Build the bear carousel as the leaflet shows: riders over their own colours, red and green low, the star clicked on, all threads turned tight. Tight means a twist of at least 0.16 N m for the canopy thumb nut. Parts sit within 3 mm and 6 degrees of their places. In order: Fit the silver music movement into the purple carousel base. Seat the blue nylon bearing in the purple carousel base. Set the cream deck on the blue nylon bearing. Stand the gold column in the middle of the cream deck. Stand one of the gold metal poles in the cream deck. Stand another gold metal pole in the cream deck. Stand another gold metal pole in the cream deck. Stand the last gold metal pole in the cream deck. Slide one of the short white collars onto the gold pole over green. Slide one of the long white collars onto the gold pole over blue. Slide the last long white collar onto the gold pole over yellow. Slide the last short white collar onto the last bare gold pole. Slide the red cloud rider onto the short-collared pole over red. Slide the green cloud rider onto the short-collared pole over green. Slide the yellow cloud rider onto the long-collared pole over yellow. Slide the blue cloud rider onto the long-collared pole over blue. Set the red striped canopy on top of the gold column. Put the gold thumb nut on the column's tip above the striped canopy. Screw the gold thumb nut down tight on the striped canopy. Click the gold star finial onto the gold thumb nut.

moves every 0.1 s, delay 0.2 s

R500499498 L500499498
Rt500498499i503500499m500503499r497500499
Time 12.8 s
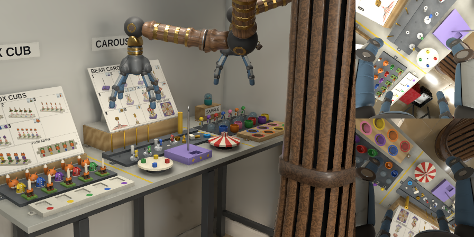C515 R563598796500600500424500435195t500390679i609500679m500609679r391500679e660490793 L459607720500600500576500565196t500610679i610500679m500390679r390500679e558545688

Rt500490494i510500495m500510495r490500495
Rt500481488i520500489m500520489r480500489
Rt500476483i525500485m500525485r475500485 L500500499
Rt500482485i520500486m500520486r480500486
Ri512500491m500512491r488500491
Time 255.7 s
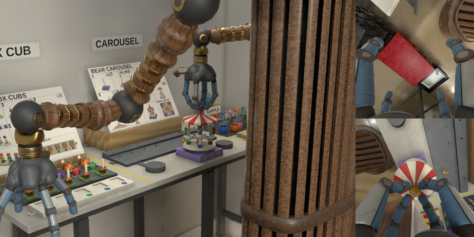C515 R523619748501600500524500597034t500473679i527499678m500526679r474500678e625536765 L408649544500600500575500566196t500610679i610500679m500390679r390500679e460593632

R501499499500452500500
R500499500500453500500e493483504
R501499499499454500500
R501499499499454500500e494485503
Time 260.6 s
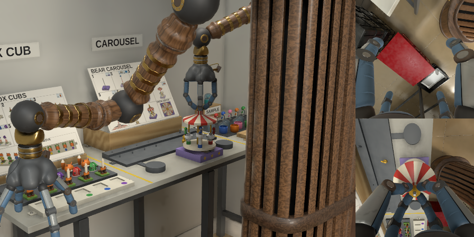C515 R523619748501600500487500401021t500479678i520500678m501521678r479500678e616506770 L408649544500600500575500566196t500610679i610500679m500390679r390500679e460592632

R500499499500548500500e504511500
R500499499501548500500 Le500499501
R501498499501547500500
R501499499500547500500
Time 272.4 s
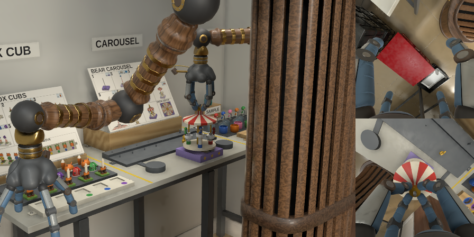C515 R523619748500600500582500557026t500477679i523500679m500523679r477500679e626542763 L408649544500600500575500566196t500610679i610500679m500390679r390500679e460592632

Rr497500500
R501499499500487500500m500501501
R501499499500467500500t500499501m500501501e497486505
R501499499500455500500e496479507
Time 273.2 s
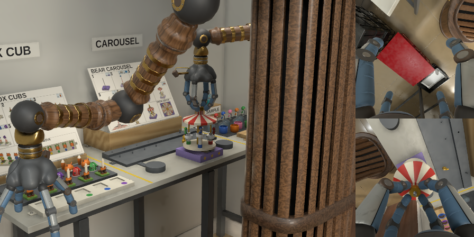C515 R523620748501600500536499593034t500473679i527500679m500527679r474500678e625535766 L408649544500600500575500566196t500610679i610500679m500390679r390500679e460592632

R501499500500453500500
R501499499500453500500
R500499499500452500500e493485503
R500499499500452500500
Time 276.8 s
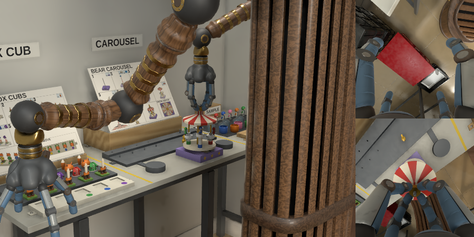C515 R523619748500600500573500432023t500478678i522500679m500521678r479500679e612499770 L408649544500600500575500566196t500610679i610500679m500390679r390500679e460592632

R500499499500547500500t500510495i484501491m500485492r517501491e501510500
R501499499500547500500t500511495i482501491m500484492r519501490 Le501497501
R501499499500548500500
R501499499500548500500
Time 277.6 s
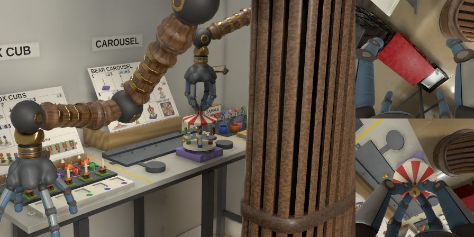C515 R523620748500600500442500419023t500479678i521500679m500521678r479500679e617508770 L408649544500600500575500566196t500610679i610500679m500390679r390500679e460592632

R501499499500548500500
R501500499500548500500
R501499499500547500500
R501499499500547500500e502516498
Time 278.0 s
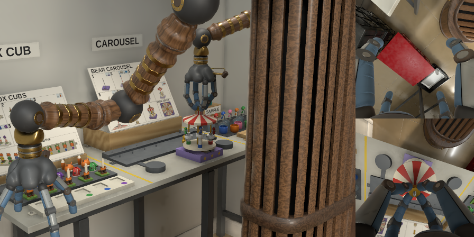C515 R523620748500600500405500470022t500479678i521500679m499521678r479499679e619512770 L407649544500600500575500566196t500610679i610500679m500390679r390500679e460592632

R500499499500547500500
R500499499500547500500t500510494i483499490m502484491r519502489e502513499
R501499498500547500500
R501499498500548500500
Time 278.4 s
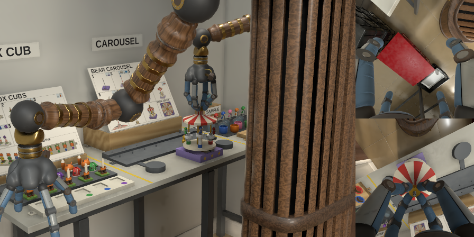C515 R523620748500600500413500549022t500479678i521500679m499521678r479499679e621520769 L408649544500600500575500566196t500610679i610500679m500390679r390500679e460592632

R500499498500548500500e503516497
R500499498500547500500i482503490m496483491r518497490
R500499499500540500500
R500499499501522500500i483509491m491484492r518490490e500507499
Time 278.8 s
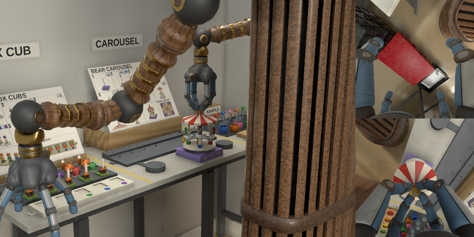C515 R523620748501600500468500595022t500479678i522495678m505521678r480505678e623526768 L408649544500600500575500566196t500610679i610500679m500390679r390500679e460593632

Ri484511491m489485492r518488490
Ri484512492r518487490
Ri484513492m488485492r518486490
R500499499500499501500t500506497i490507495m496491495r511492494
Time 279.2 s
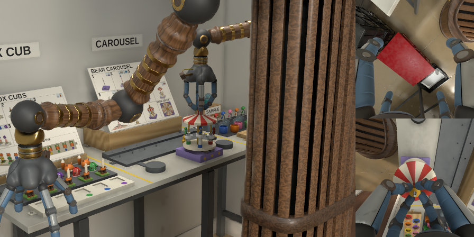C515 R523620748501600500496500600021t500480677i520495678m506520678r480507678e624530767 L408649544500600500575500566196t500610679i610500679m500390679r390500679e460592632

R501499499500496501500t500501499i498500499m500498499r502499499
R501499498500494500500t500499500i501497500m502501500r500501500
Rt500499500i501498500m501501500r499501500
Rt500498499i501498499m501502499r499501499
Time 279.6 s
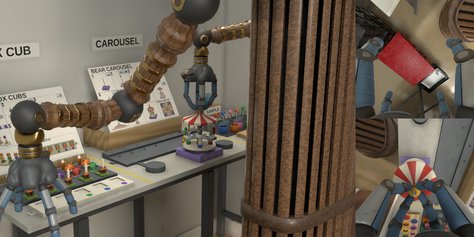C515 R523620748500600500491500600023t500479678i521497678m505521678r479506679e624530767 L408649544500600500575500566196t500610679i610500679m500390679r390500679e460592632

Rt500498499i502499499m501502499r498500499
Rt500497500i503499499m501502499r498500499
Rt500499501r498500500
Ri501500500m500501500
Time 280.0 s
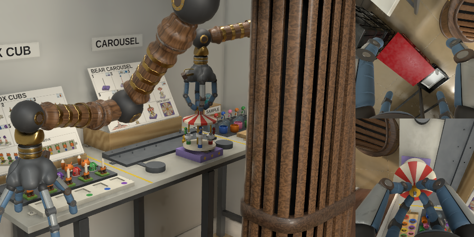C515 R523620748500600500489500599028t500476677i523495678m506524678r477507678e624529767 L408649544500600500575500566196t500610679i610500679m500390679r390500679e460592632

R500495500t500499501i502502501m497502501r497497501
R500484500t500498501i502504501m496502501r497495501
R503477500t500495501i504504501m496505501r495495501
R508478503i504503501m497504501r496496500e506486501
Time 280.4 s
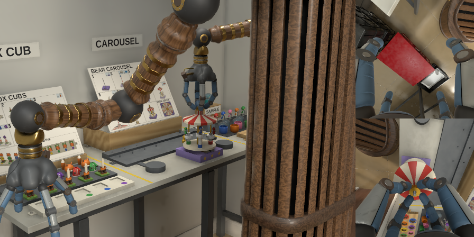C515 R523618748500600500489500599030t500475678i525496678m504525678r475506678e624529767 L408649544500600500575500566196t500610679i610500679m500390679r390500679e460592632

R516484509500499500500e515487499
R527492517500497500500e527491495
R536500524500496500500i501501500m499501500e535495491
R541506529499496500500e537494489
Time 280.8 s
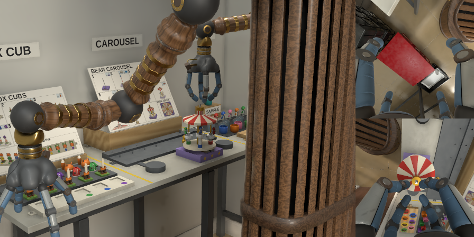C515 R528610751500600500488500599039t500471679i529499679m501529679r471501679e628523767 L407649544500600500575500566196t500610679i610500679m500390679r390500679e460592632

R542510532499495500500
R541512533500495500500
R538515534501495500500e528501487
R534518536501495499500e520501490
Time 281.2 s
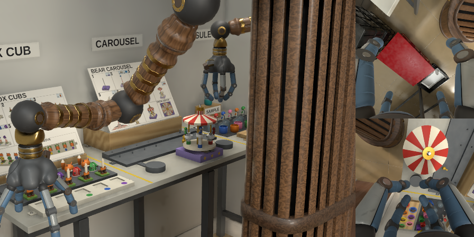C515 R546613765500600499481501598040t500470679i530500679m500530679r470501679e646521762 L408649544500600500575500566196t500610679i610500679m500390679r390500679e460593632

R527521536500496499500e510505494
R516524534500496500500e501510498
R503526529501496500500
R488526522501496500500
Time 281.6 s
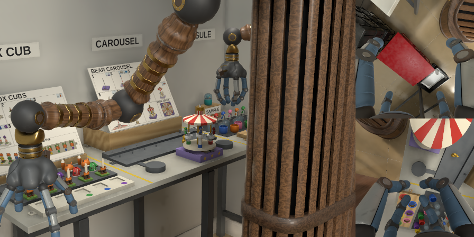C515 R559622781500600499474501596040t500470679i530500679m500530679r470501679e656522757 L408649544500600500575500566196t500610679i610500679m500390679r390500679e460592632

R473525516501496500500
R461524508502496500500e457517515
R453522502502495500500e451516515
R449519497501495500500e448516513
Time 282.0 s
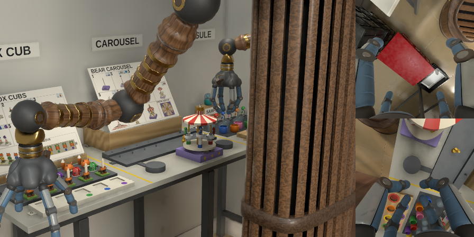C515 R552634791500600499468501595040t500470679i530500679m500530679r470501679e648530759 L408649544500600500575500566196t500610679i610500679m500390679r390500679e460592632

R447516493501495500500e449515510
R447514490501495501500e449515507
R448513488501495501500e451514504
R451512488501495501500e451513502
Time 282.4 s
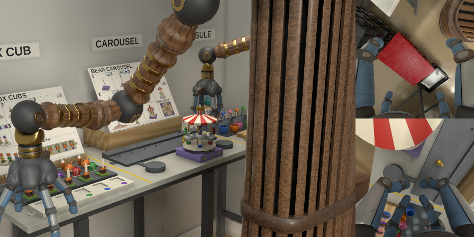C515 R530643790501600499460501592040t500470679i530500679m500530679r470501679e627536765 L408649544500600500575500566196t500610679i610500679m500390679r390500679e460592632

R458512489501496500500e457510500
R470511491
R482509493
R493504496
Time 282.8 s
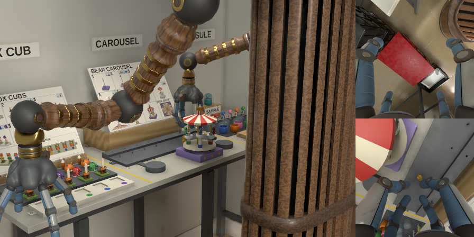C515 R510649786501600499454501589040t500470679i530500679m500530679r470501679e607541766 L408649544500600500575500566196t500610679i610500679m500390679r390500679e460592632

hold
hold
hold
R500512500501500501500
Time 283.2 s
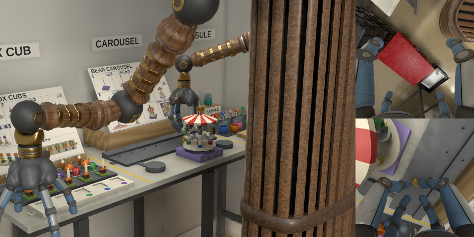C515 R507651785501600500455501589040t500470679i530500679m500530679r470501679e602543765 L408649544500600500575500566196t500610679i610500679m500390679r390500679e460592632

R500524500
R500526499500500501500e493515494
R500520499e493512495
R501513499e494508497
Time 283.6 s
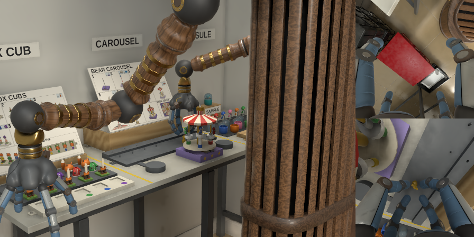C515 R507658785500600500455500589040t500470679i530500679m500530679r470501679e602547764 L408649544500600500575500566196t500610679i610500679m500390679r390500679e460592632

R502507499
R501503499
hold
hold
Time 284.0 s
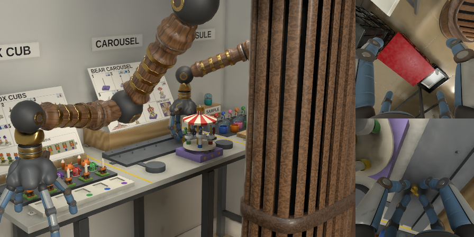C515 R507664785500600500455500589040t500470679i530500679m500530679r470501679e600550763 L408649544500600500575500566196t500610679i610500679m500390679r390500679e460593632

Rt500503500i497500500m500498500r503499500
Rt500505500i495500500m500495500r505499500
Rt500505500i495500500
Rt500505500i495500500m500495500r505500500
Rt500505500i495500500m500495500r505500500
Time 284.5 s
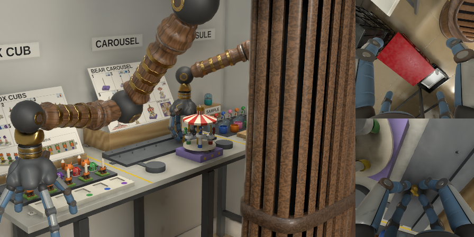C515 R507664785500600500455500589036t500473679i528500679m500528679r472500679e600550763 L408649544500600500575500566196t500610679i610500679m500390679r390500679e460593632

Rt500505500i495500500m500495500r505500500
Rt500505500i494500500m500495500r505500500
Rt500505500i494500500m500495500r505500500
Rt500500499i494500500m500499500r505500500
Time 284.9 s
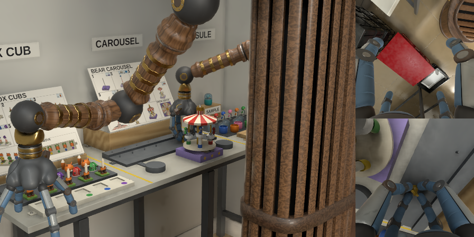C515 R507664785500600500455500589023t500480679i522500679m500522679r479500679e600550763 L408649544500600500575500566196t500610679i610500679m500390679r390500679e460593632

Rt500500499i494500499r506500499
Ri494500499r506500500
Ri494500500r506500500
Ri495500500r505500500
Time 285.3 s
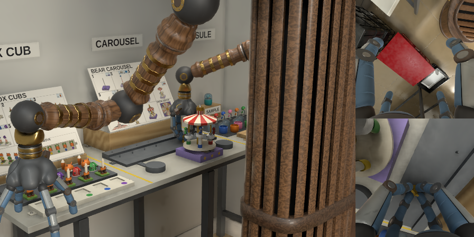C515 R507664785500600500455500589022t500480679i515500679m500521680r484500679e600550763 L408649544500600500575500566196t500610679i610500679m500390679r390500679e460592632

Ri495500500r506500499
Rt500503499i496500498m500495498r505500498
Rt500508496i488500492m500486493r513500492
Rt500514492i480500486m500479488r520500486
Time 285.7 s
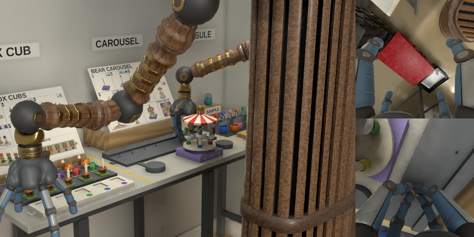C515 R507664785500600500455500589022t500480679i511500680m500521680r488500680e600550763 L408649544500600500575500566196t500610679i610500679m500390679r390500679e460592632

Rt500515492i478500485m500477487r522500485
Rt500514492m500479488
hold
hold
R501487499
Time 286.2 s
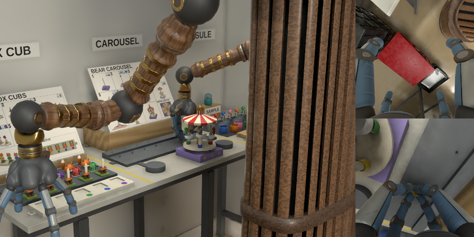C515 R507664785500600500455500589017t500482678i510500679m500519678r489500679e600550763 L408649544500600500575500566196t500610679i610500679m500390679r390500679e460593632

R501475499500498500500
R501465499500487500500e503477508
R501460498500475500500
R501457497500471500500
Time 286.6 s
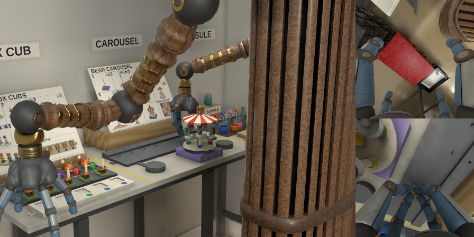C515 R507657785499600500451500587017t500482678i510500679m500519678r489500679e602548764 L408649544500600500575500566196t500610679i610500679m500390679r390500679e460592632

R502457495500470499500
R503457494500470499500e503471507
R504458492499470499500e504470506
R505459489499470499500e504471505
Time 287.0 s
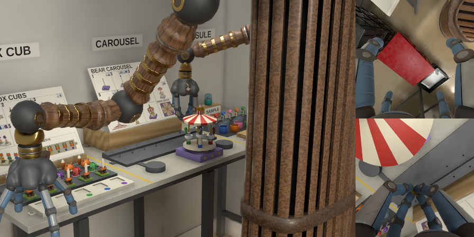C515 R507641784499600501422499562017t500482678i510500679m500519678r489500679e606535768 L408649544500600500575500566196t500610679i610500679m500390679r390500679e460592632

R506460487500470500500e506473504
R507461484500470500500
R509463480499470499500
R511467475499470499500
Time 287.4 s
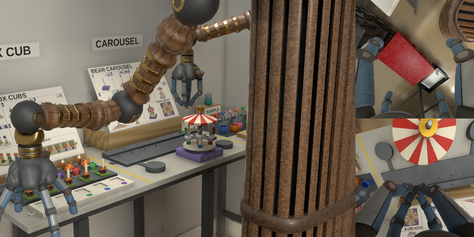C515 R510621779499600501401499515017t500482678i510500679m500519678r489500679e610522770 L408649544500600500575500566196t500610679i610500679m500390679r390500679e460593632

R513471471500470499500e510480500
R515477468500470500500e510479500
R516482465499470500500
R516488463499471499500
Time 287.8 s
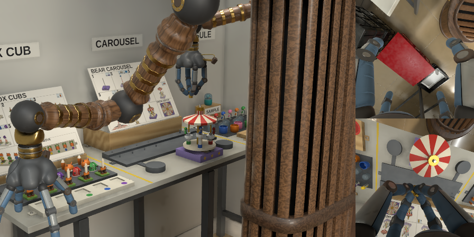C515 R515607767499600501405500469017t500482678i510500679m500519678r489500679e616512770 L408649544500600500575500566196t500610679i610500679m500390679r390500679e460593632

R516494465500473499500
R513501472499482500500
R509505480499492500500e503500500
R505504489499497500500e497500500
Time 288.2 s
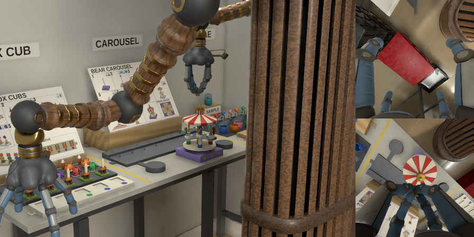C515 R521603752499600501426500432017t500482678i510500679m500519678r489500679e621506769 L408649544500600500575500566196t500610679i610500679m500390679r390500679e460593632

Re497503500
hold
hold
R501506499500500497500
